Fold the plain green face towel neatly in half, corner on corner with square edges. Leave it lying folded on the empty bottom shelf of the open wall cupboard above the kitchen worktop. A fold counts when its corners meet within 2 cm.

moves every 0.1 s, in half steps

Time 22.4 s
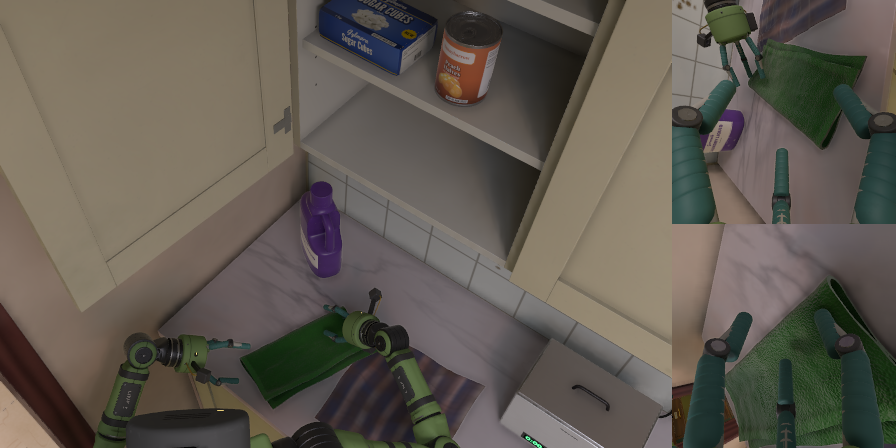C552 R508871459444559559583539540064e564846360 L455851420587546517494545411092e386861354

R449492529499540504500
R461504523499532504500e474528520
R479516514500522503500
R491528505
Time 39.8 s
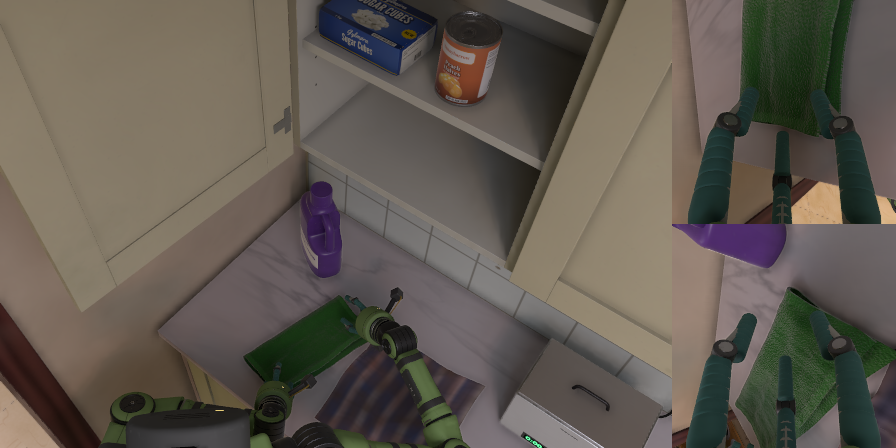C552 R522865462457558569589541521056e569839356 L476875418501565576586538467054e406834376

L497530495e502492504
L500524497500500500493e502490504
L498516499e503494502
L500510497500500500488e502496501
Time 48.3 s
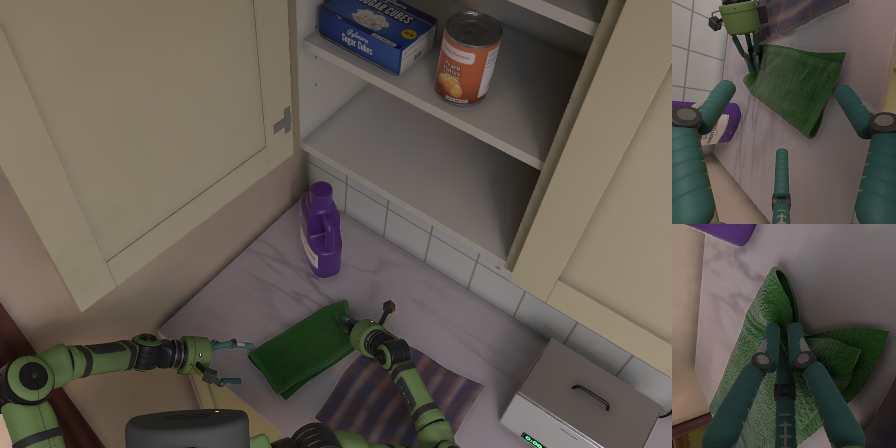C552 R518881461454557568587541525010e567844356 L456851420584550521497543410092e370778369

R503504500 L502498501
R503492500e502480501 L502486501e499486502
R503476500e502464501 L500468500e499468502
R500454500e502446501 L500448500e498450499
R500434500e502438501 L500434500e500436497
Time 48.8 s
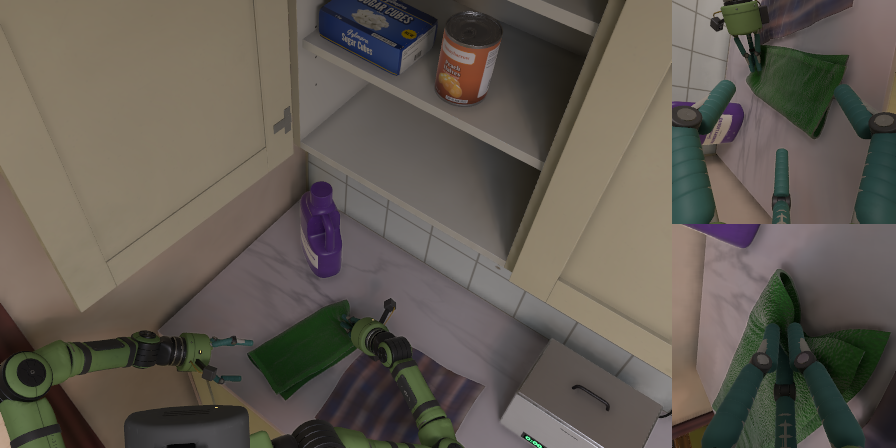C552 R519878461454558567588541525010e567840356 L456847421584550521497543410092e370774369

R498426499e503436500 L498428499e502430497
R500432500e503438500 L500434500e501434498
R500438500e500440500 L500440500e501438498
R502440501e500440500 L502442501e500442500
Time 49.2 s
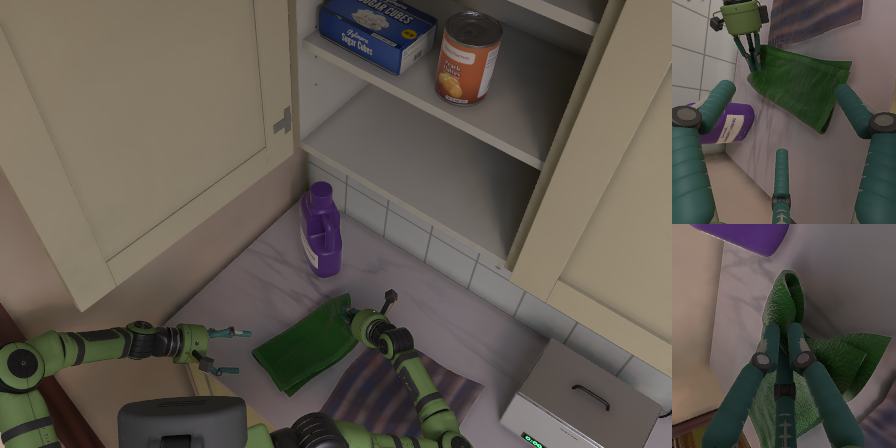C552 R518867461454558567588541525010e567830357 L456836420584550521497543410092e370764369

R500442500e500442500 L500442500e500442500
R500444500e500444500 L500444500e500444500
R498452499e498448499 L500454500e499452502
R500468500e497458500 L500468500e499468504
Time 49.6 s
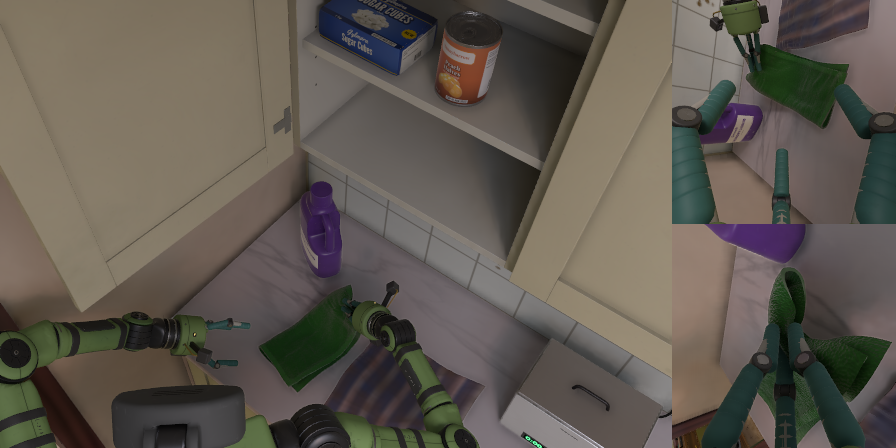C552 R518858461454558567588541525010e567821357 L456827420584550521497543410092e371755369

hold
hold
hold
hold
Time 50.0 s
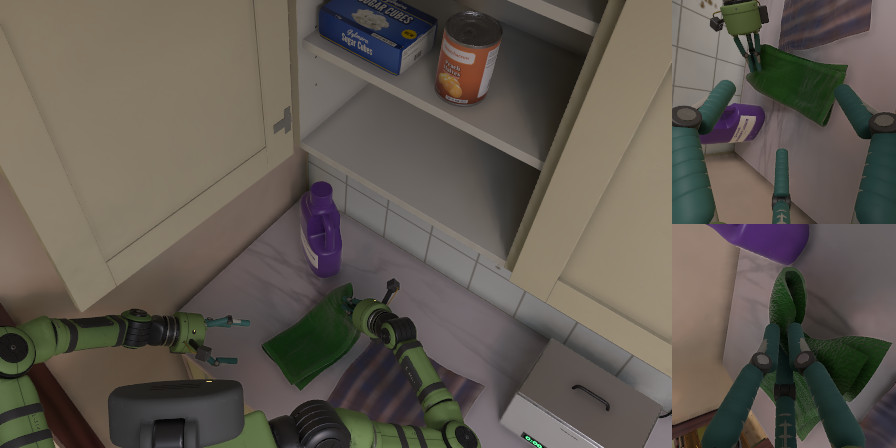C552 R518857461454558567588541525010e567818357 L456825421584550521497543410092e370753369

hold
R493486499
R484470498500498500500
R470442497500494500500
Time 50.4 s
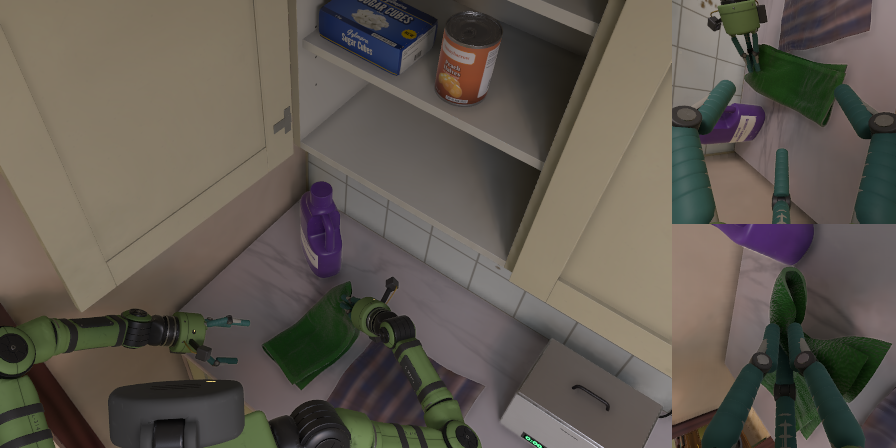C552 R517854461453558567588541525010e567817357 L456825421584550521497543410092e370753369

R455416495500492500500
R441386494502488501500
R429366493502486501500
R423354491502486501500
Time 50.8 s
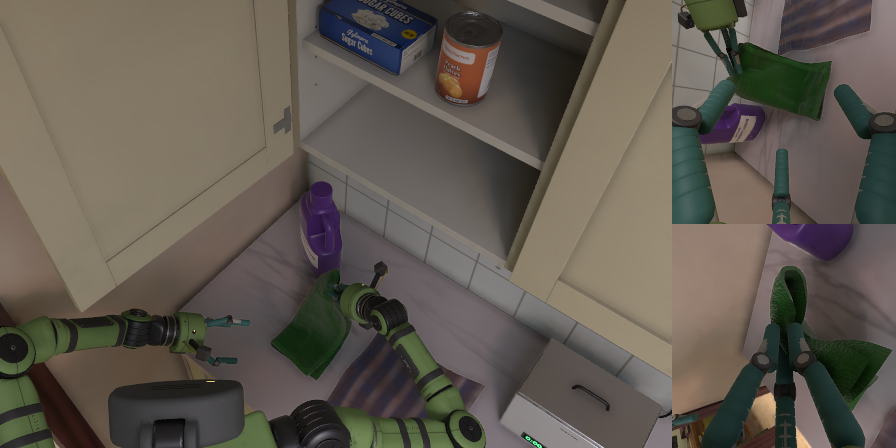C552 R508836460449557565586541531010e569814361 L456825420584550521497543410092e370753369

R422350490502484501500e515438562
R422348490502484501500e513426568
R423346488502484501500e510414571
R428344482503486502500e508410565
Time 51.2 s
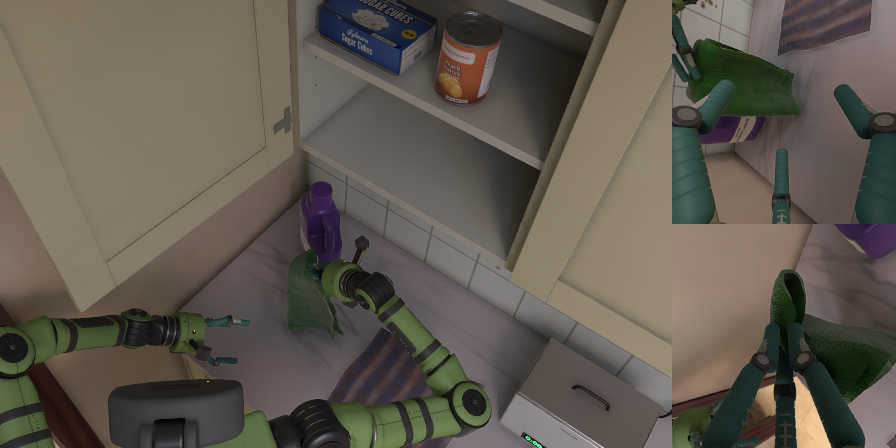C552 R496813459444556561583541538010e570803371 L456825421584550521497543410092e370753369

R436342475505488504500e504414556
R448340466506492505500
R456336458508494506500
R466332456508498509500
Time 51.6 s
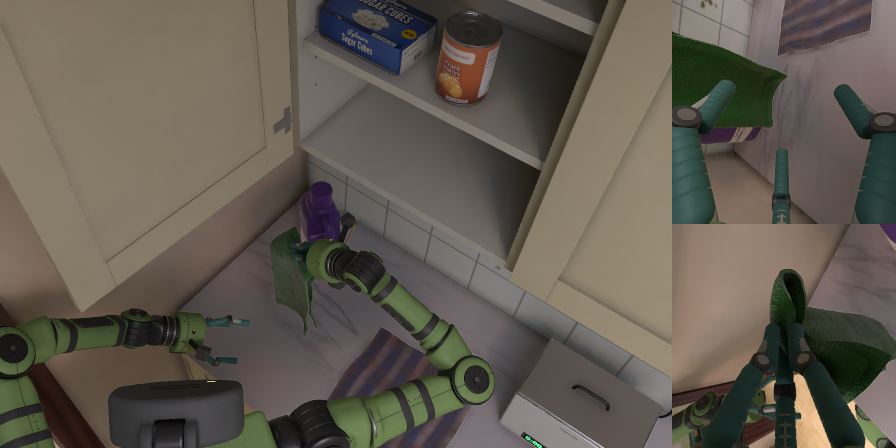C552 R488787453440553560580542542010e571790379 L456825421584550521497543410092e370753369

R473332453508498509500
R481330457508498509500
R486330463508498509500
R493330474510500510500
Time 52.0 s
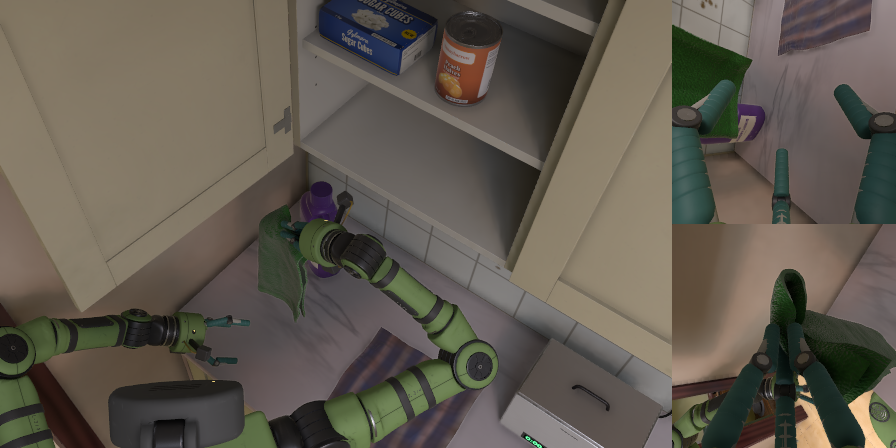C552 R485761447438548562578544544010e570776383 L456825421584550521497543410092e370753369

R499328482511500509500
R504328488511500509500
R509330492511500509500
R516346502508500509500e475412496
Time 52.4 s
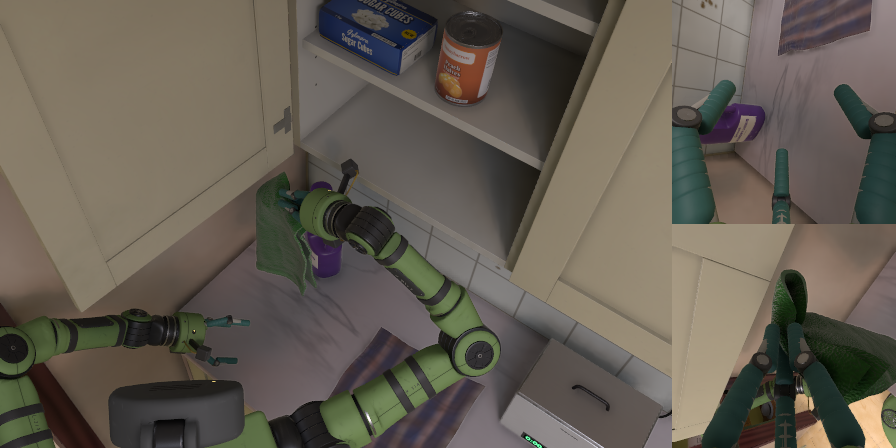C552 R485737445436542564576545546010e567759382 L456825421584550521497543410092e370753369

R527366514507500508500
R546404539503502505500
R564438558503504502500
R581470579502506501500
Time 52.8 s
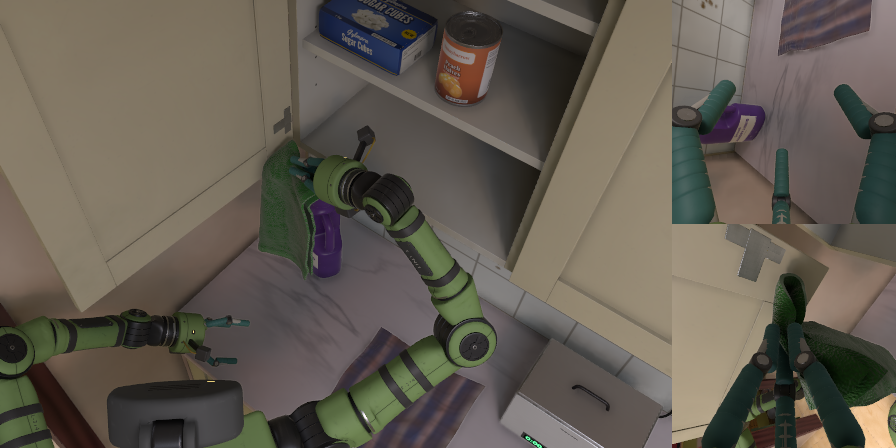C552 R493719451436539566576546546010e564749382 L456825420584550521497543410092e370753369

R592488590500508500500
R596500595500512500500
R594506597500516500500
R590508596501524498500
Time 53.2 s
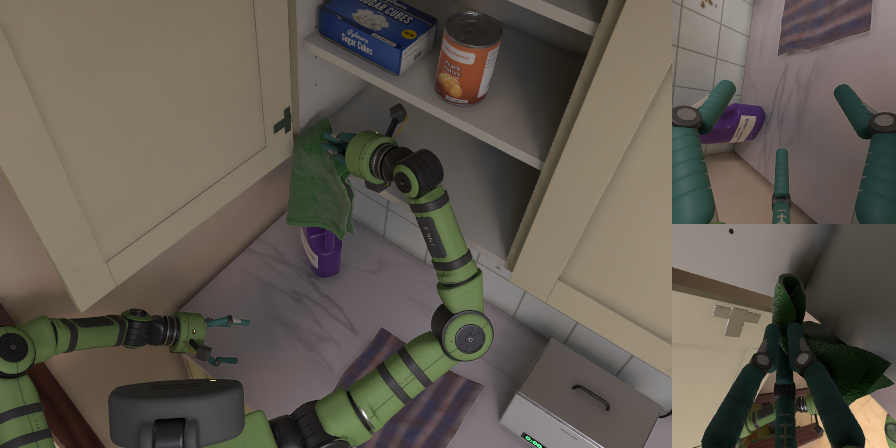C552 R507718466440539570578547542010e562748384 L456825421584550521497543410092e370753369

R586510595501530498500e484492518
R583508595501534498500
R583508595500536500500
R584508591500538500500
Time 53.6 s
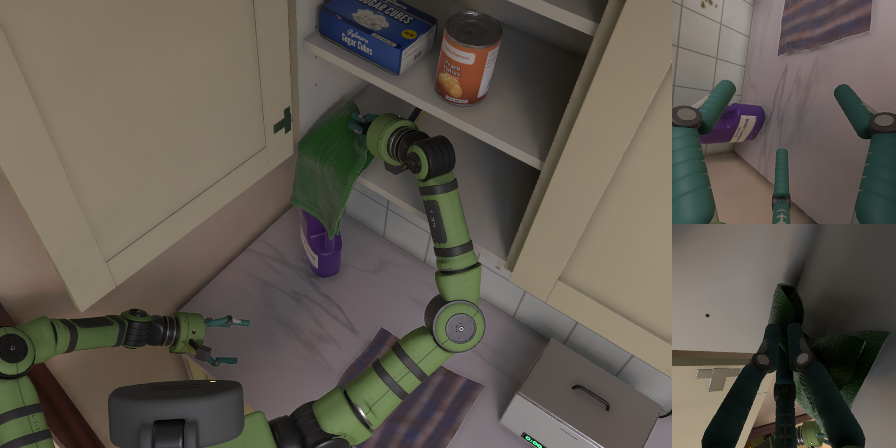C552 R520720481452539579584546528010e559746386 L456825420584550521497543410092e370753369

R587510586500540500500
R592510574501544498500
R597510561503548500500
R601510546503552500500
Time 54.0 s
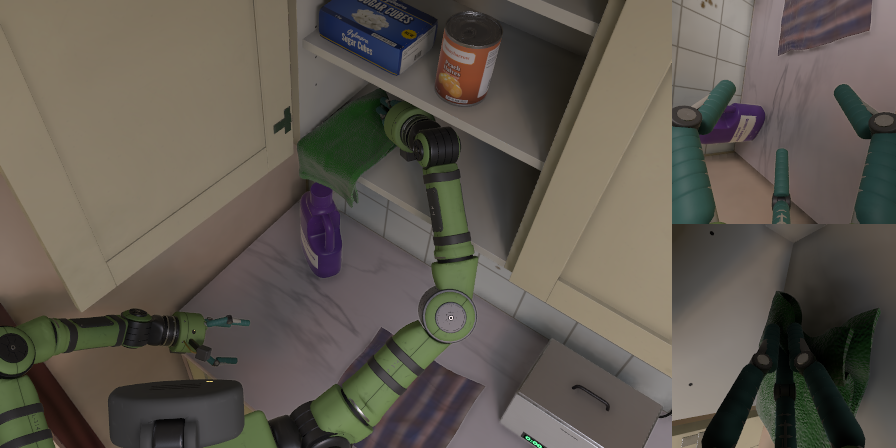C552 R534721493472539588588546508010e556743389 L456825421584550521497543410092e370753369

R607510533501554498500
R606510514500552497500e505500494
R602508499501550496500e511504489
R595510476499546492500e522512482
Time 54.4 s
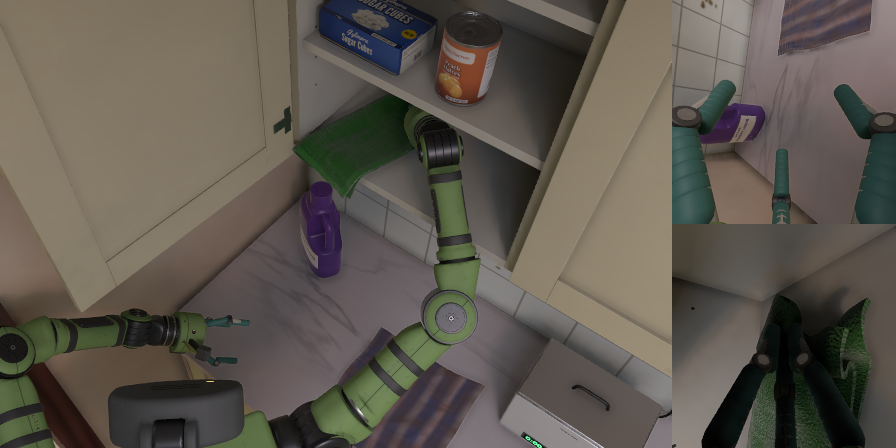C552 R550723495498539592588545483010e556743388 L456825421584550521497543410092e370753369

R592508458499544489500
R588506439497540488500
R584504429497538485500
R579504425495536483500
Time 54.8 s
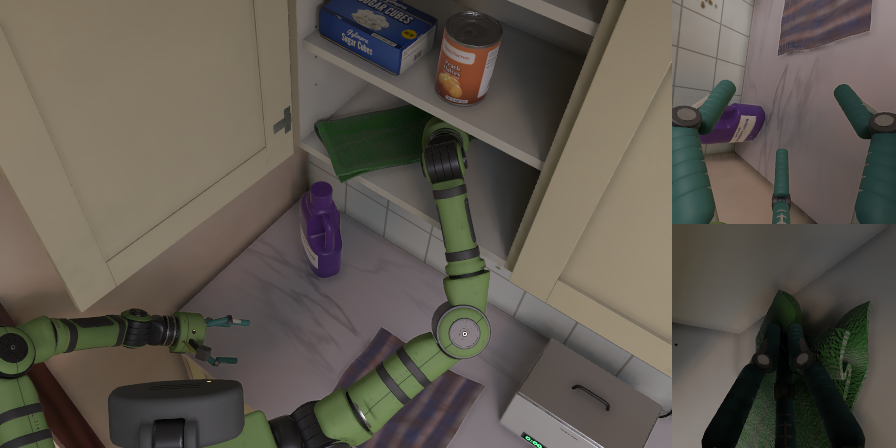C552 R564724486520539590585538464010e561746383 L456825420584550521497543410092e370753369

R575506424493534479500
R570506423492530478500
R566506422489526476500
R562506421485524473500
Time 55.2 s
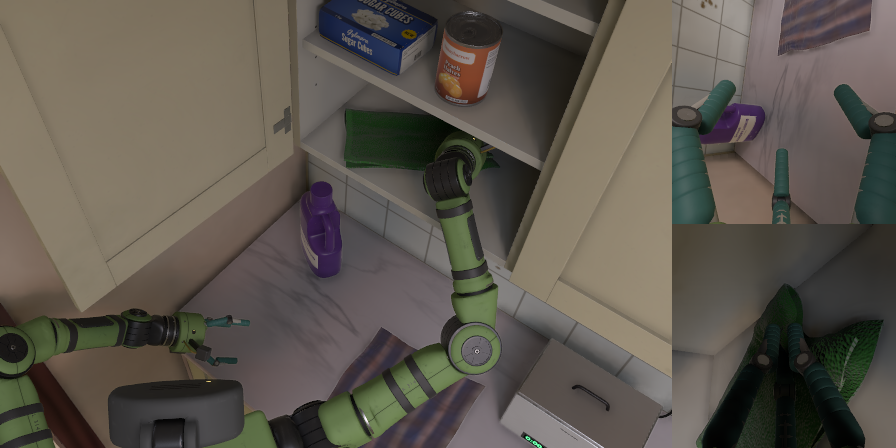C552 R575725474538539584582527450010e566751379 L456825421584550521497543410092e370753369

R559506422483522474500
R554506425484520475500
R547504433486518479500e512530497
R535504449489514481500e509526502
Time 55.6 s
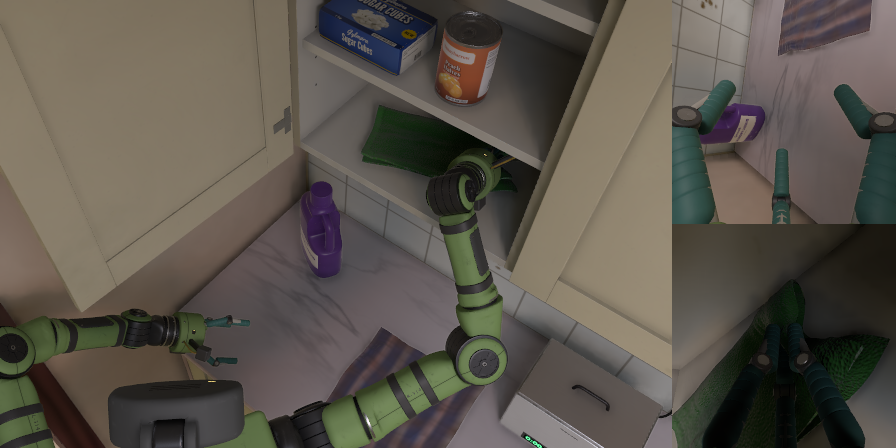C552 R584726463552539576579512440009e569755376 L456825420584550521497543410092e370753369

R526502464493510487500
R516502480
hold
R504500495498502499500
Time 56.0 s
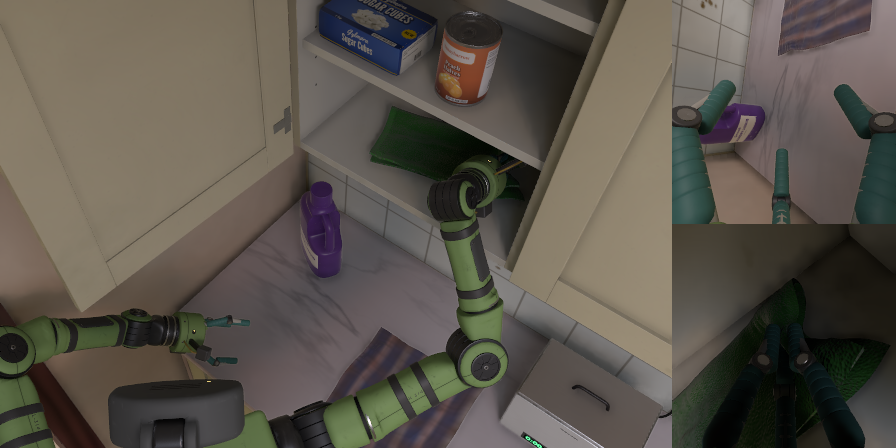C552 R586726460556539573577507437009e570758377 L456825421584550521497543410092e370753369

R501500498498502499500
R500500500
hold
R499500502498500499508
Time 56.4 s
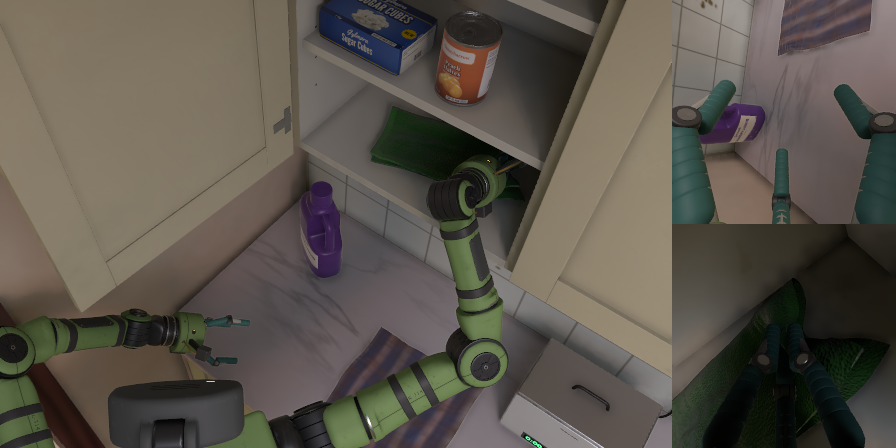C552 R587726459557539573577507437009e569758376 L456825421584550521497543410092e370753369

hold
R500496500498500499520
R499490502498498499500
R497484500498498496525
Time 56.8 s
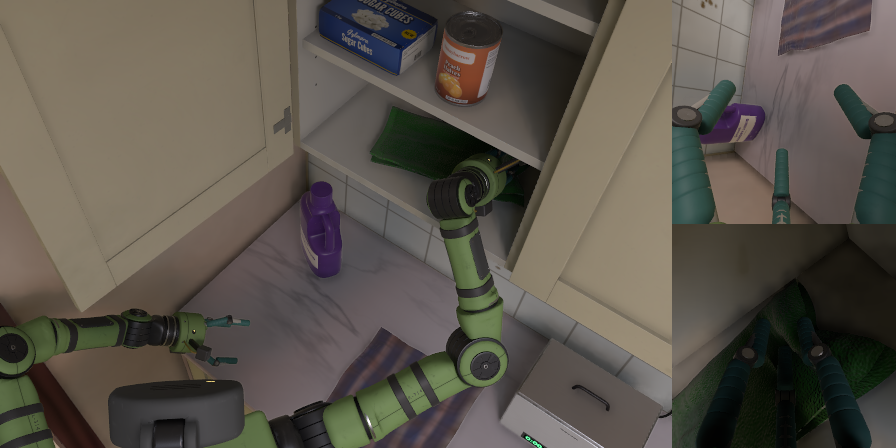C552 R586725460556539573577506437033e569757376 L456825420584550521497543410092e370753369

R488476493498496493500
R476470479500494487516
R454462459504488482500
R435456437507484478511
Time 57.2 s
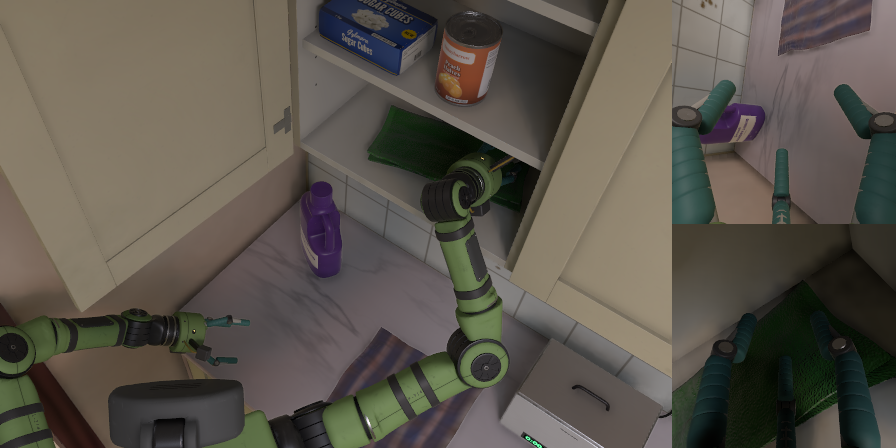C552 R582720456556535575580500440059e569755375 L456825421584550521497543410092e370753369

R419458421511480476500
R412466411514478475513
R406474406516476477500
R404480405516476477513
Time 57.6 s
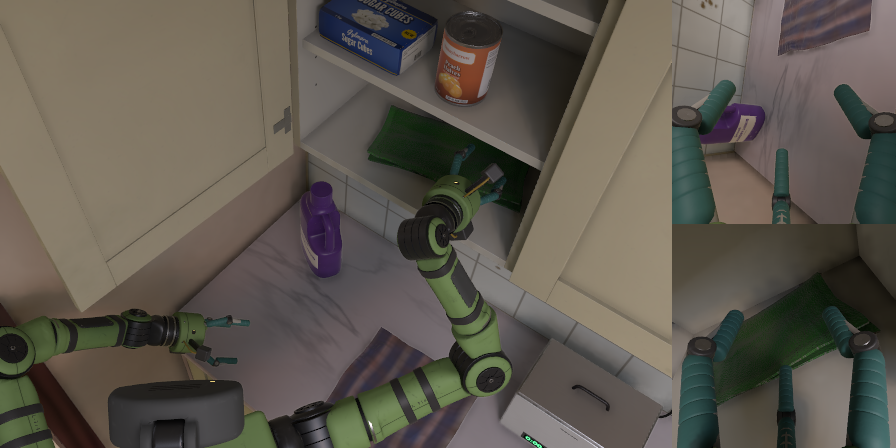C552 R568715442550522584586494450081e571761374 L456825420584550521497543410092e370753369

R403484403514474478500
R403486403514474478512
R403486403516474480500
R409488408516476480505
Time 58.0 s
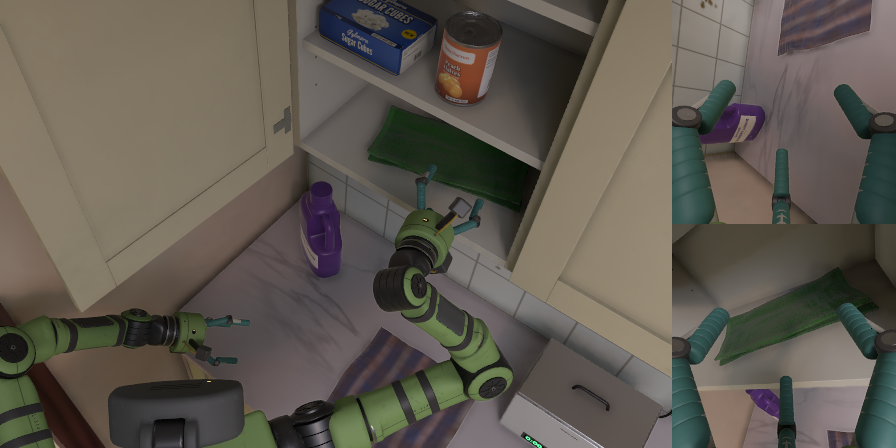C552 R553712427540508591591487461101e572763373 L456825421584550521497543410092e370753369

R426490426512480484500
R445494447507486488500
R466496468503490492500
hold
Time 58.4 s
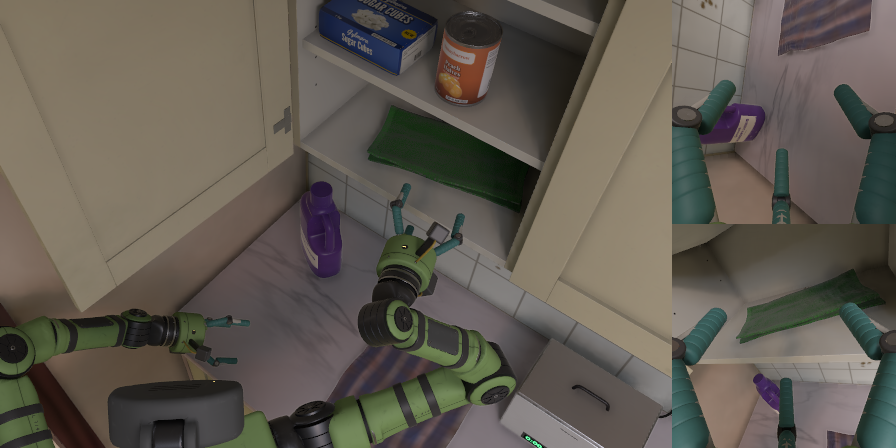C552 R545711418533502594593483468102e573762370 L456825420584550521497543410092e370753369

R494500495501498498500
hold
hold
hold
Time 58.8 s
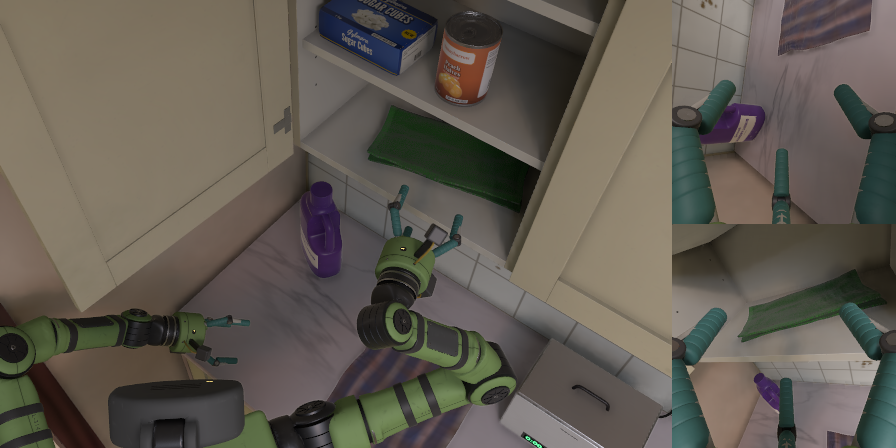C552 R544711418533501595593482468102e573762370 L456825421584550521497543410092e370753369

hold
hold
hold
hold
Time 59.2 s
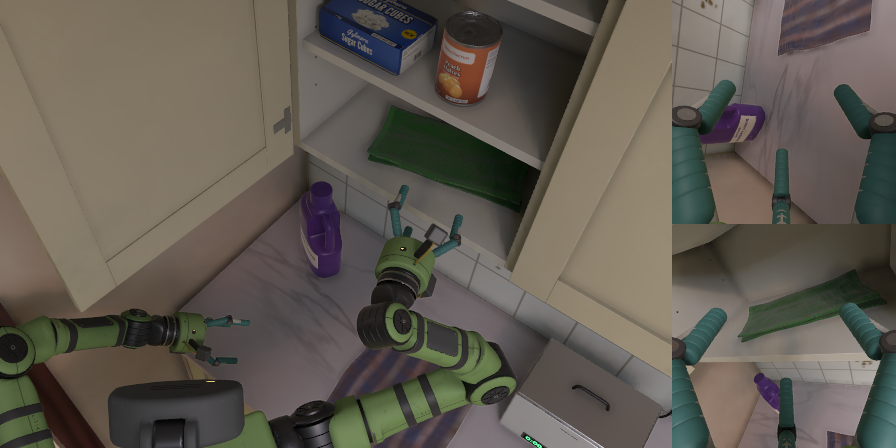C552 R544711418533501595593482468102e573762370 L456825420584550521497543410092e370753369

hold
hold
hold
hold
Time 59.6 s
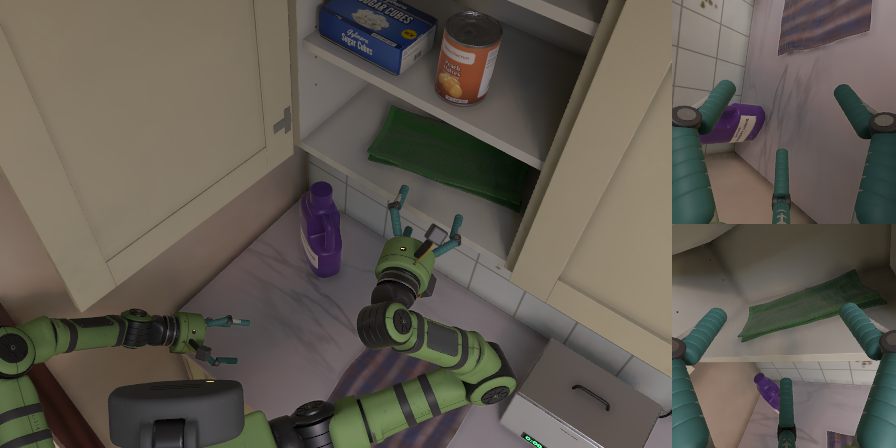C552 R544711418533501595593482468102e573762370 L456825421584550521497543410092e370753369

done
